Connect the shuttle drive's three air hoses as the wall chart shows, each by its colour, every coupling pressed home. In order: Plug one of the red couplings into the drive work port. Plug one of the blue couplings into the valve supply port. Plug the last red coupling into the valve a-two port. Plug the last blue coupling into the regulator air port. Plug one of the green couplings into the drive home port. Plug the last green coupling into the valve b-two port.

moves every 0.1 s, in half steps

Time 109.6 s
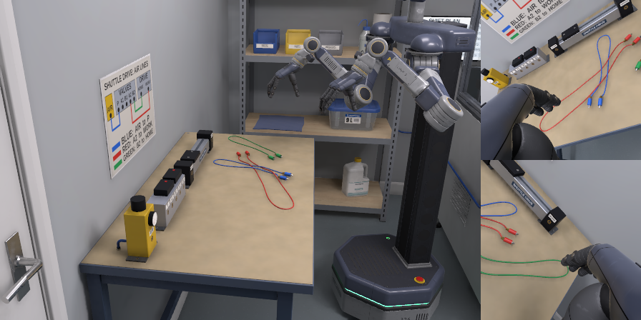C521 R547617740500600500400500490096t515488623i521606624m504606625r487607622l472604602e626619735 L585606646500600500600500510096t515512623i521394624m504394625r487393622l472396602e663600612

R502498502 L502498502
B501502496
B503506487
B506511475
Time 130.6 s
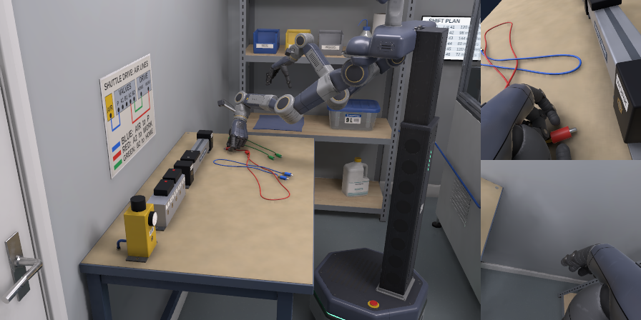C521 R545617788500600500416500555096t515488623i521606624m504606625r487607622l472604602e605619735 L487674721464593494484500599015t516473606i517432608m507456569r490459560l478459554e548619691

L504494500t501497500i500503500m500501506r500500506l501502506
L504478502t501493498i501507498m500501503r500500504l501501504e492490497
L506462503t501498500i500503500m500500502r500500503l500500503e489486495
L515458510t501494498i501506497m500500499r500500501l500499500
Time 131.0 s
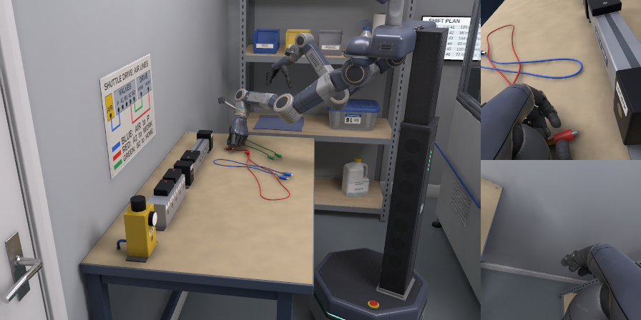C521 R545617788500600500416500555096t515488623i521606624m504606625r487607622l472604602e605619735 L487670721464593494484500599007t517469605i518437607m507456573r490460565l479461559e547618690

L522460518t502486494i503513493m500500497r500500497l500500498
L522468518t500501500i500502500m499500500r499500500l501500500
L520476514t499507503i498494504m500500502r500500501l500501501
L513488509m500500502
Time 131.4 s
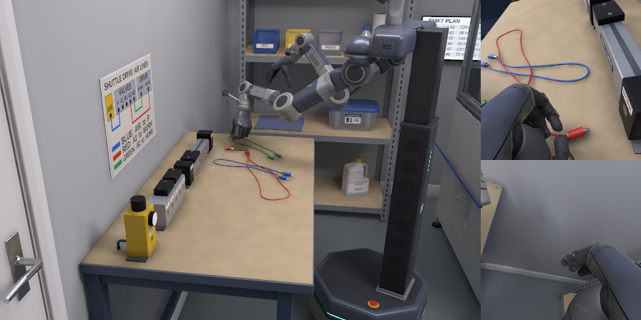C521 R545617788500600500416500555096t515488623i521606624m504606625r487607622l472604602e605619734 L491664725464593494484500599000t518464603i519443605m506457572r490460564l479461559e547617691

Li499495502m500500501r500500501
hold
hold
L508498499500504500500
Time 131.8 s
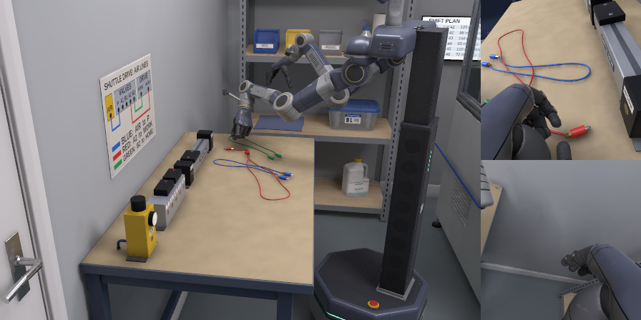C521 R545617788500600500416500555096t515488623i521606624m504606625r487607622l472604602e605619735 L492663725464593495485500599010t517471606i518436608m506457574r490460566l478461560e547617691

L512498501500508500500e497502488
L512498503500508500500e491494487
L512498503500506500500e489488489
Le493492495
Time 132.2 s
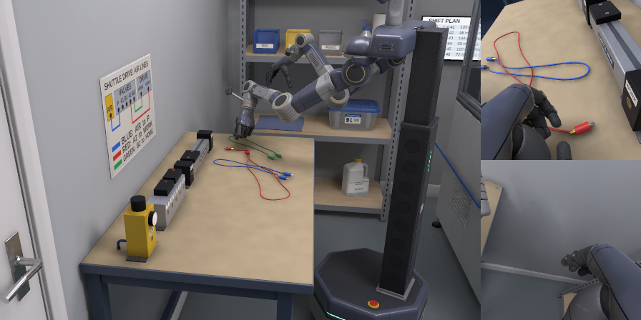C521 R545617788500600500416500555096t515488623i521606624m504606625r487607622l472604602e605619735 L494663726464593496490500599010t517471606i518436608m506457574r490460566l478461560e545617688

hold
hold
hold
L491514489
L477530476
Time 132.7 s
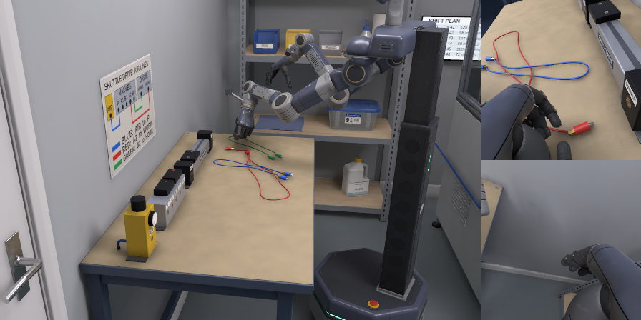C521 R545617788500600500416500555096t515488623i521606624m504606625r487607622l472604602e604619735 L493664725464593496490500599010t517471606i518436608m506457574r490460566l478461560e545617687

L477534476
L482534482
L491532489
L500528496
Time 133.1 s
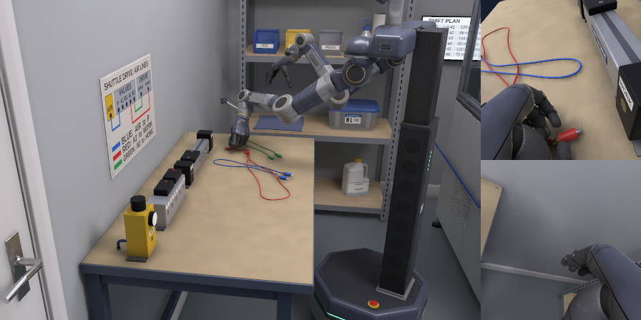C521 R545617788500600500416500555096t515488623i521606624m504606625r487607622l472604602e605619735 L488672721464593496490500599010t517471606i518436608m506457574r490460566l478461560e546619686

L504516500
L504504500
hold
Lt500496500i500504500
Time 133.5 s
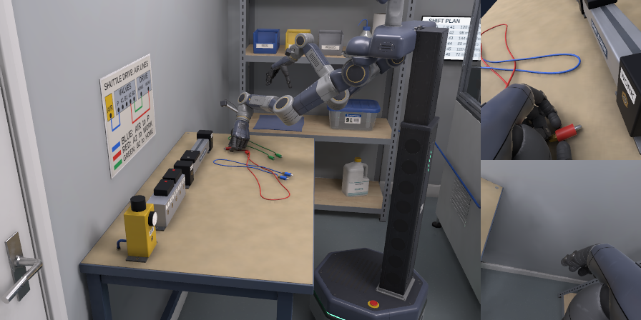C521 R545617788500600500416500555096t515488623i521606624m504606625r487607622l472604602e605619735 L489675721464593496490500599010t517471606i518436608m506457574r490460566l478461560e546619687

Lt500495500i500505500
Li501505500
Li501505500
Lt500502500i500501500
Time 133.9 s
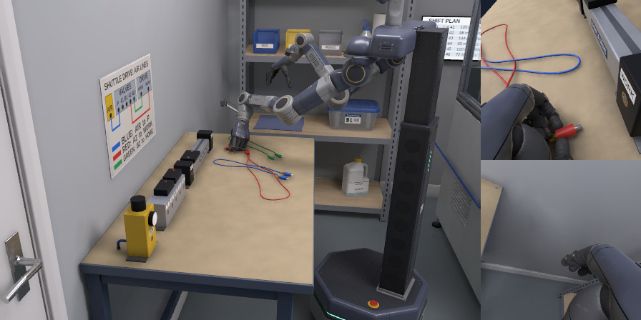C521 R545617788500600500416500555096t515488623i521606624m504606625r487607622l472604602e605619735 L489675721464593496490500599003t517467607i518441609m506457574r490460566l478461560e546619687

Lt502492495i502510494m500500499r500500499l501499499
Lt503481488i504519486m500500497r500500497l501500497
Lt504474482i506523481l501500497
Lt503476483i505523482m500500497r500500497l501500497
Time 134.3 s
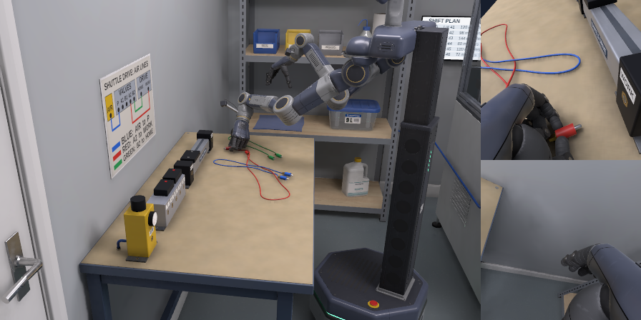C521 R545617788500600500416500555096t515488623i521606624m504606625r487607622l472604602e605619735 L489675721464593496490500599001t518465605i519442607m506457572r490460563l479461557e546619687

Lt503474483i506525482m500500497r500500497l501499497
Li506525481m500500497
Lt503475482m500500497r500500497l500500498
Li506526479m500500497l500500498
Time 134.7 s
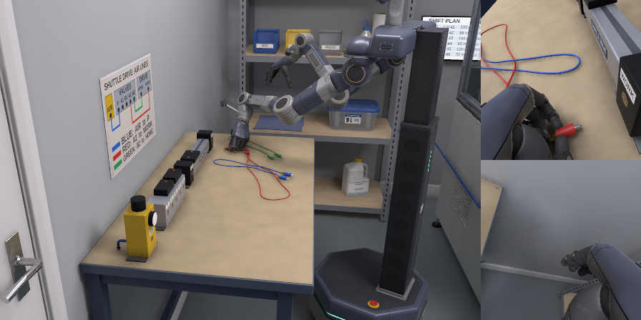C521 R545617788500600500416500555096t515488623i521606624m504606625r487607622l472604602e605619735 L489675721464593496490500599000t518464606i518442608m506456567r490460560l479460554e546619687

L502494500m500500497r500499497l500500498
L502476500
L504456500502500500500m500499497l500499499
L506454495510506499500e487494469
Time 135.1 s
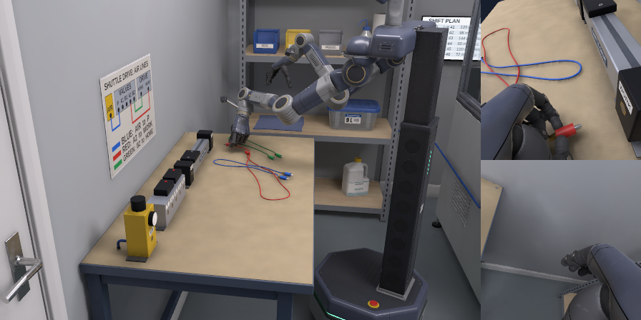C521 R545617788500600500416500555096t515488623i521606624m504606625r487607622l472604602e605619735 L489668721464593498491498600000t518464606i518442608m506456564r490459557l479460552e546619685

L505462491518512498500i506526479r500499499l500499499
L505474489524516497500
L505484491526516497500
L505490491526516499500r499499499l500499499
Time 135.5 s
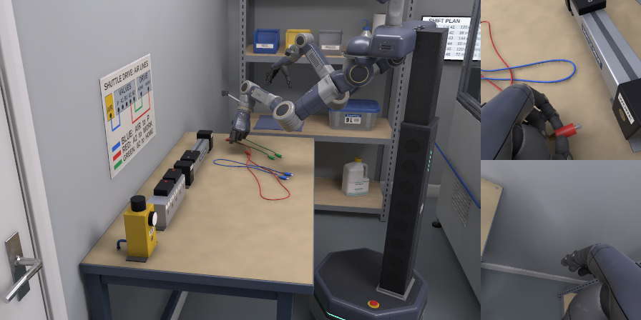C521 R545617788500600500416500555096t515488623i521606624m504606625r487607622l472604602e605619735 L489664720466593517501482598000t518464606i518442608m506455563r490459557l478459551e545621673

L505492493526516499500
L501492494522516498500
L497498494518512498500
L492510499512508499500
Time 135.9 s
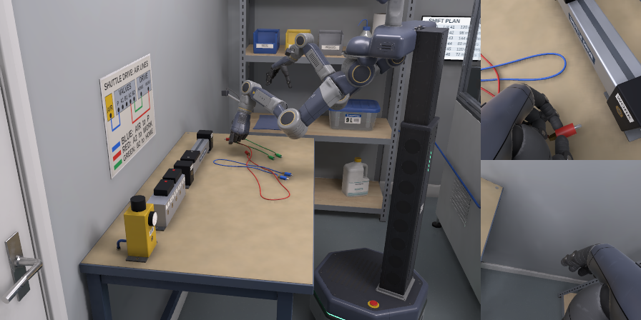C521 R545617788500600500416500555096t515488623i521606624m504606625r487607622l472604602e604619735 L489663719471588537512464593000t518464606i518442608m506455563r490458556l478458551e549626663

L488516501506504499500
L492510501
hold
hold
hold
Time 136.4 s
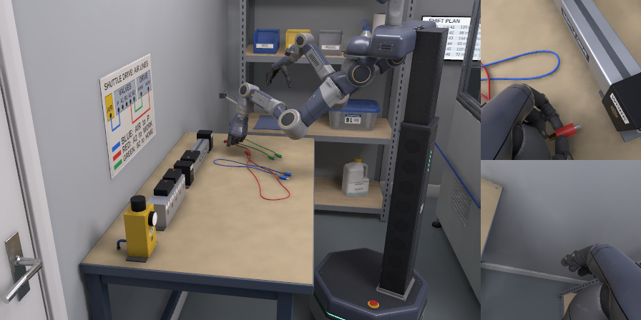C521 R545617788500600500416500555096t515488623i521606624m504606625r487607622l472604602e604619735 L487665719471587539513463592000t518464606i518442608m506455563r490458556l478458551e549626663

hold
L486498503500502500500
L468498505e481478510
L464498506502502500500
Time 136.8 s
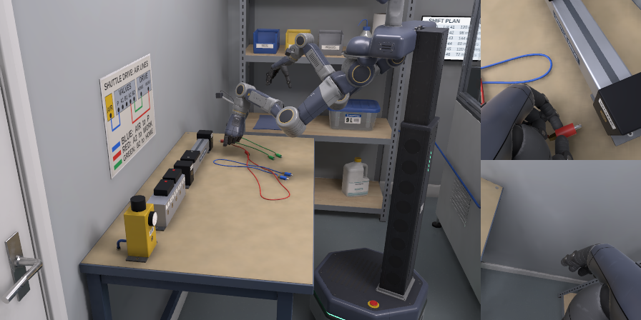C521 R545617788500600500416500555096t515488623i521606624m504606625r487607622l472604602e605619735 L482665720472588539514463592000t518464606i518442608m506455563r490458556l478458551e547624664

L470498505
L478496504
L482496504
L486496503
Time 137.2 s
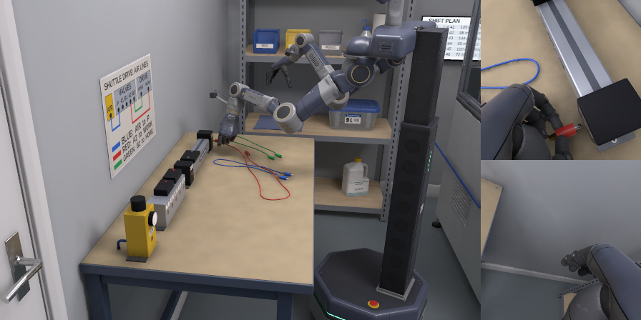C521 R545617788500600500416500555096t515488623i521606624m504606625r487607622l472604602e604619735 L477665721472587540514462592000t518464606i518442608m506455563r490458556l478458551e545621666

L488496503500496500500
L486496503500492498500
L486496503500490498500
L485498506500490498500
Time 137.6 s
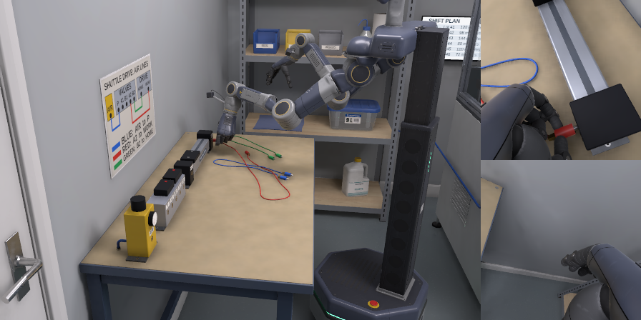C521 R546617788500600500416500555096t515488623i521606624m504606625r487607622l472604602e605619735 L475665722472588538508462592000t516463606i518442608m506455563r490458556l478458551e543619670

L483498506500490498500
L480496504500492498500
L478494502500494500500
L476496503
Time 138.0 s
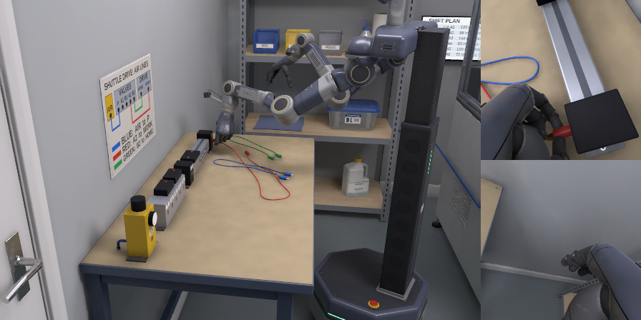C521 R546617788500600500416500555096t515488623i521606624m504606625r487607622l472604602e604619735 L473665722471589536502463593000t515463605i518441608m506455563r490458556l478458551e542616674

L480498504500498500500
L488496501500502502500
L494496501501508506500
L500498500501510506500
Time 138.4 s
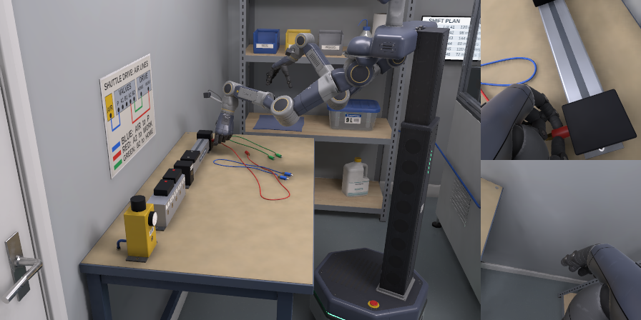C521 R546617788500600500416500555096t515488623i521606624m504606625r487607622l472604602e604619735 L473665722471588537505463593000t514463605i518441608m506455563r490458556l478458551e542616673

L504498500500510504500
hold
hold
hold
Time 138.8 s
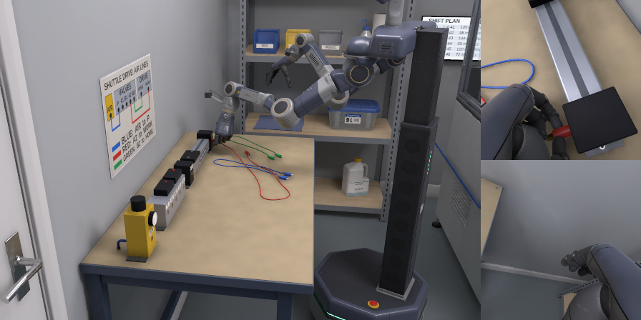C521 R545617788500600500416500555096t515488623i521606624m504606625r487607622l472604602e604619735 L473665722471588538508463592000t515463605i518442608m506455563r490458556l478458551e542618671

L504498500
hold
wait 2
Lt503484490i503517489
L502496500t501497499i501504499
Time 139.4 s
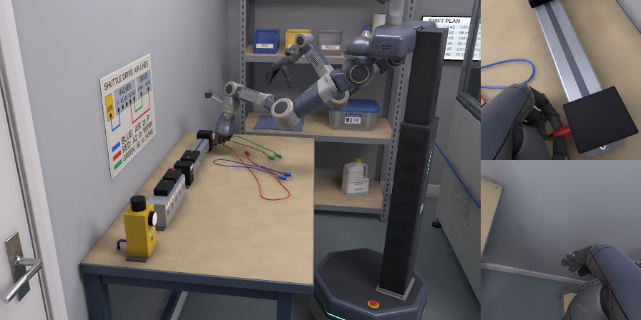C521 R545617788500600500416500555096t515488623i521606624m504606625r487607622l472604602e604619735 L473665722472588538508463592000t515463605i519442608m506455563r490458556l478458551e543618671

L500496502t500501500i500499500
L500498502t500502500i499498500
Lt500503499i499497499
Lt500506501i499496499m500500502r500501502l500501501
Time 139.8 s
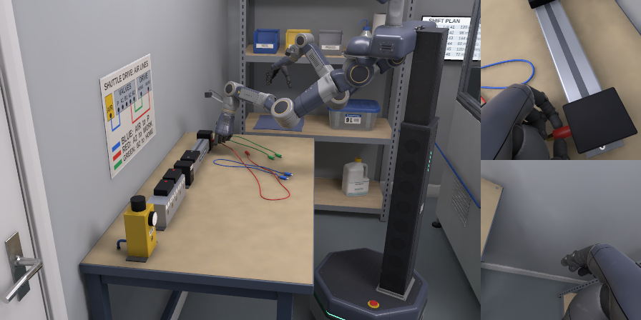C521 R545617788500600500416500555096t515488623i521606624m504606625r487607622l472604602e604619735 L473665722471588538508463592004t515466605i518439608m506455563r490458556l478458551e543618671

Lt501505501i499496500m500501506r500503503l501503503
Lt502503501m500502507r500501506l500501504
Lm500501507r500500504l501501503
Li500501500m500500505r500500503l501501505
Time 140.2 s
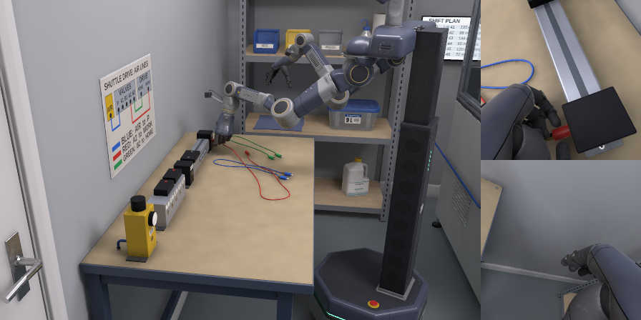C521 R545617788500600500416500555096t515488623i521606624m504606625r487607622l472604602e604619735 L473665722471588538508463592010t516471606i517435608m506457569r490460560l478460554e543618671

Lt501500500i500501500r500499504l501501504
Lm500499502l500500504
L508490495500502500500r500500502l500500502
L519470488500504500500r500501501
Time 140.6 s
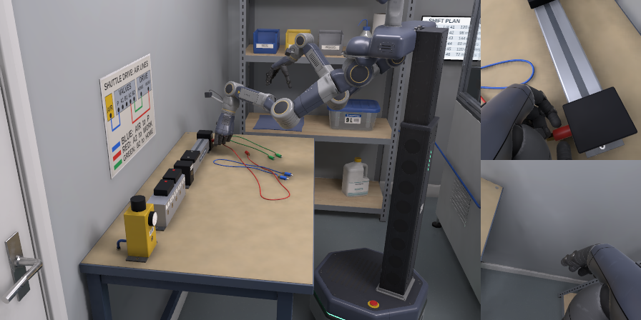C521 R545617788500600500416500555096t515488623i521606624m504606625r487607622l472604602e604619735 L473665722472588538509463592010t517471606i517436608m506457573r490459565l479461559e543618671

L528460483500510500500r500501501
L531470491500522502500
L532484499500530502500
L530492501498534502500
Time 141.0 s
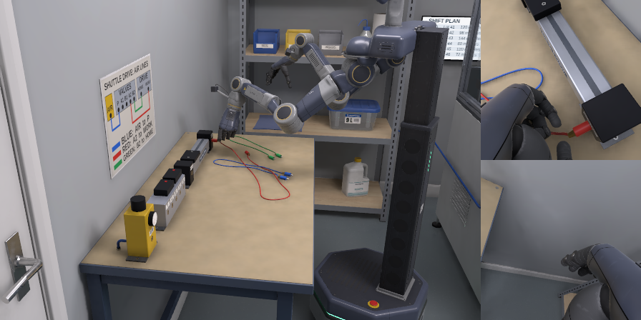C521 R545617788500600500416500555096t515488623i521606624m504606625r487607622l472604602e604619735 L480658719477588542523463590010t517471606i517436608m506456574r490460566l479461559e545621663

L530492503498536502500e510508467
L532492503500538502500
L530492503500538502500
L532494503498536502500
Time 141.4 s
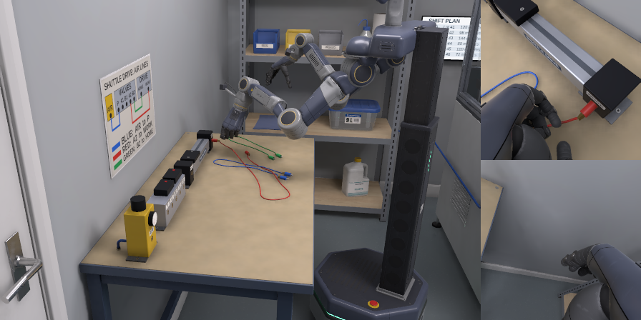C521 R545617788500600500416500555096t515488623i521606624m504606625r487607622l472604602e605619735 L485657720487588547545464581010t517471606i517436608m506456574r490460566l479461559e548624656

L530492503498536502500
L530492503500538502500
L532492503500538502500e509502473
L531490505500536502500
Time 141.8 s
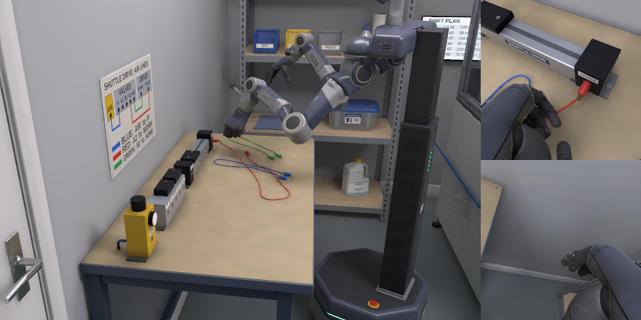C521 R545617788500600500416500555096t515488623i521606624m504606625r487607622l472604602e604619735 L493655721500588548570465563010t517471606i517436608m506456574r490460566l479461559e551626649

L530492503498536502500
L530492503498536502500
L533492505500536500500
L533492505500536502500e508498479
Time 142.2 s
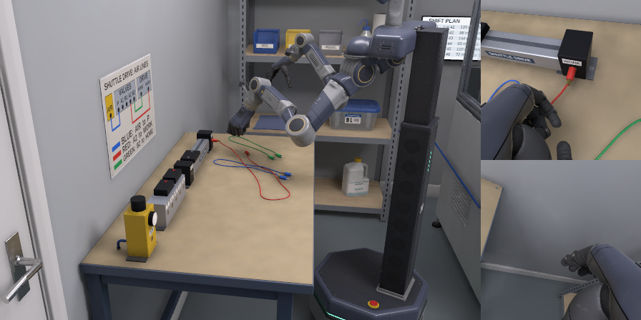C521 R545617788500600500416500555096t515488623i521606624m504606625r487607622l472604602e604619735 L500654721512588545585467541010t517471606i517436608m506456574r490460566l479461559e554627645

L531494505500538502500e508496477
L530494503500538502500e508498481
L532494503500536502500e508500483
L533494505500536502500e506498485
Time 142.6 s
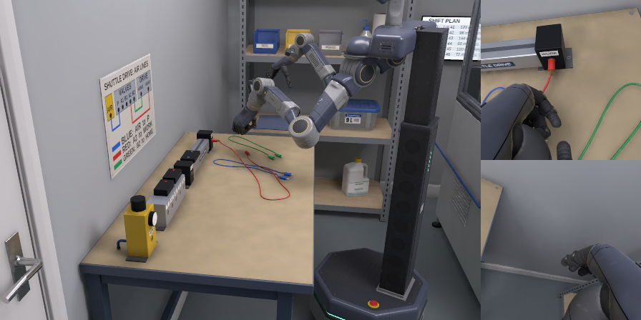C521 R545617788500600500416500555096t515488623i521606624m504606625r487607622l472604602e604619735 L506653722522589541593468519010t517471606i517436608m506456574r490460566l479461559e556626640

L531494505500536500500
L533494507500538502500
L533496505502538502500
L533496505502536500500
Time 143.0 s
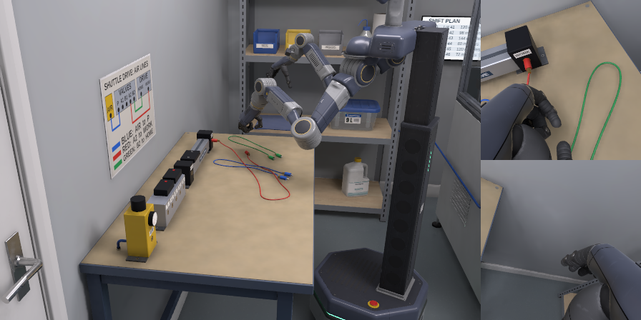C521 R545617788500600500416500555096t515488623i521606624m504606625r487607622l472604602e604619735 L514652723533589532594470488010t517471606i517436608m506456574r490460566l479461559e558626637

L533494505500536502500
L533494505500536502500e497490490
L533496505502536500500e495490490
L531498505502536500500
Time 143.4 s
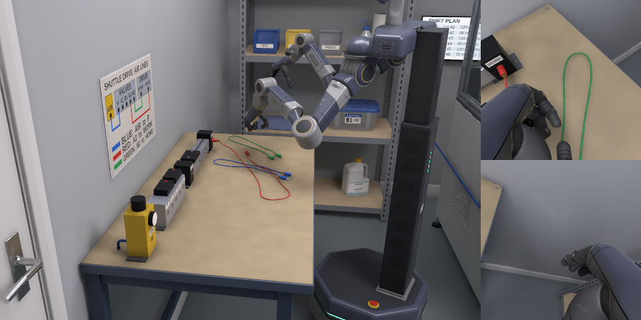C521 R545617788500600500416500555096t515488623i521606624m504606625r487607622l472604602e604619735 L520651723539589524589471465010t517471606i517436608m506456574r490460566l479461559e558625635

L531496507502536502500
L533496507502536502500
L535498504502538502500
L533498505500538500500
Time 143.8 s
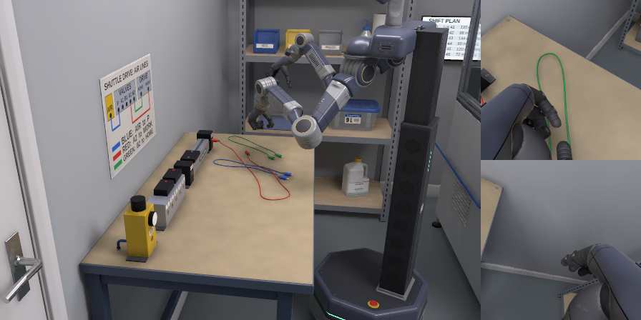C521 R545617788500600500416500555096t515488623i521606624m504606625r487607622l472604602e604619735 L528651724544589512573472438010t517471606i517436608m506456574r490460566l479461559e557624634

L533498507500536500500
L533498507502536502500e490490503
L535498504502536502500
L535498504502536500500
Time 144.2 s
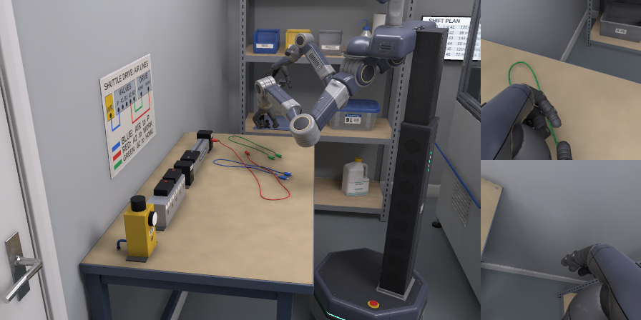C521 R545617788500600500416500555096t515488623i521606624m504606625r487607622l472604602e604619735 L535651725544590500553474420010t517471606i517436608m506456574r490460566l479461559e556623635

L535498506502538500500
L533498507502536500500
L533498507502536500500
L535498504502536500500
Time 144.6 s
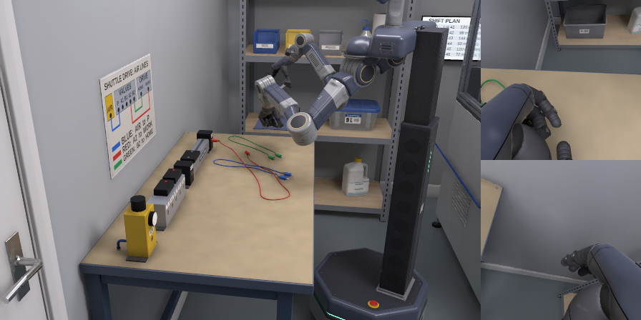C521 R545617788500600500416500555096t515488623i521606624m504606625r487607622l472604602e604619735 L542651725543590489528475407010t517471606i517436608m506456574r490460566l479461559e553622638

L535498504502536502500
L537498504502538502500e484488516
L535498506502538500500
L535500506502536500500
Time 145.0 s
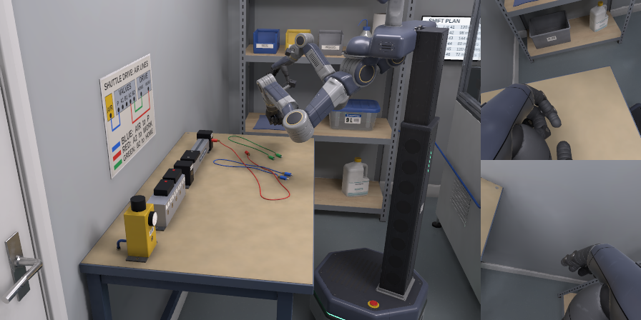C521 R545617788500600500416500555096t515488623i521606624m504606625r487607622l472604602e605619735 L549651726537590479501477403010t517471606i517436608m506456574r490460566l479461559e550620641

L537500504502536500500
L537500504502536500500
L535500504502536500500
L535500504502536500500
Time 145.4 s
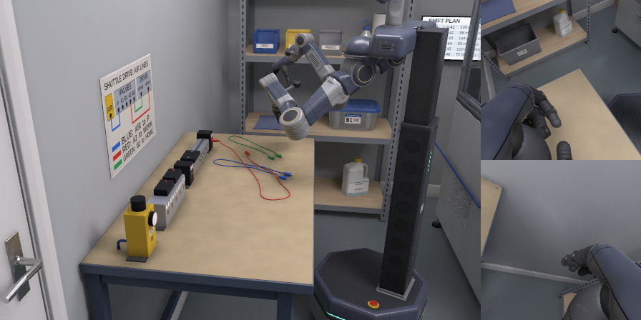C521 R545617788500600500416500555096t515488623i521606624m504606625r487607622l472604602e605619735 L556651727530591470473478406010t517471606i517436608m506456574r490460566l479461559e548620646

L535500504500534500500
L531500505500530500500e484490522
L525498503502526500500
L518498502502520500500
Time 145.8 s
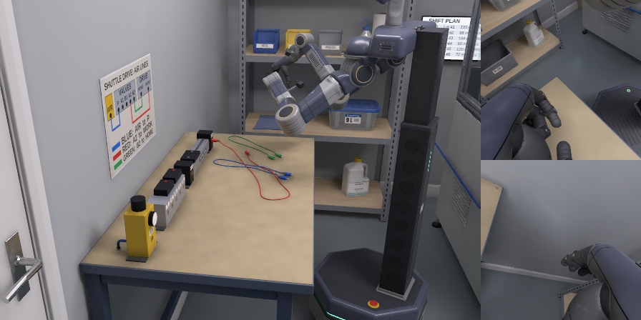C521 R545617788500600500416500555096t515488623i521606624m504606625r487607622l472604602e604619735 L562651727523591465454479414010t517471606i517436608m506456574r490460566l479461559e545618650

L514498502500512500500
L510500501
hold
hold
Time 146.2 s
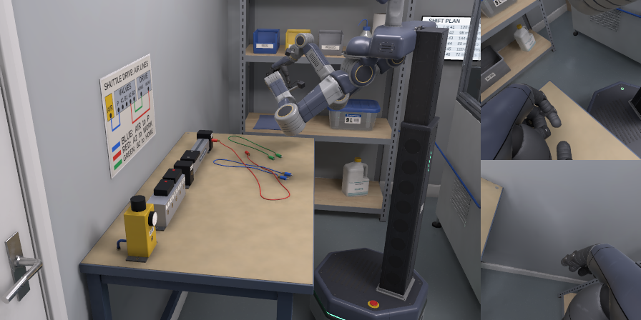C521 R545617788500600500416500555096t515488623i521606624m504606625r487607622l472604602e604619735 L564651727520591464447479418010t517471606i517436608m506456574r490460566l479461559e545618652

hold
B499504500
B497513500
B494523500
